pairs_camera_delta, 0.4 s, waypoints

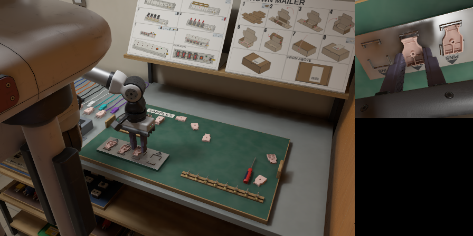R -131 100 1050, 1 85 53, -90 -23 37, 28. Base. Camera 1505, 0 -84 -54

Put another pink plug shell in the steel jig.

position x=+1 y=+9 z=+6 grip=-6 | base forward=+0 left=+0 turn_left=+0.0
